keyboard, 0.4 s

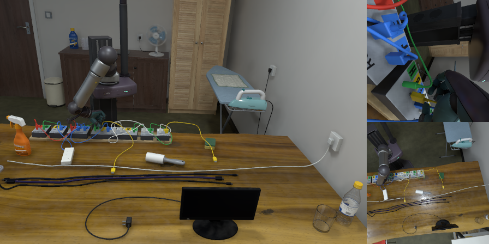R -437 808 1545, 67 74 5, -8 1 100, 10, tips 18 29 106, 17 64 108, 7 43 74, -10 40 66, -22 39 60. Base. Camera 1647, 3 43 90, 100 -7 0

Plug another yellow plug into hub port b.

> d1 s1 x6 thumb 0 4 0 index 1 -5 0
